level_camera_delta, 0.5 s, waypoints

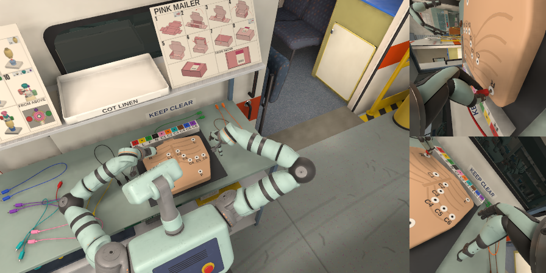R 35 965 757, 0 100 0, -44 0 90, 81, tips 13 -10 103, 18 89 104, 3 90 105. L -284 1019 766, -29 75 59, -92 -5 -39, 0, tips 10 -31 104, 14 -49 106, 5 -38 53. Base. Camera 1096, -1 76 65, 100 2 0

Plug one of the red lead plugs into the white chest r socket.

R500500500500500500500 L497506499500500500499t509464477i508538474m500500499 B500500500
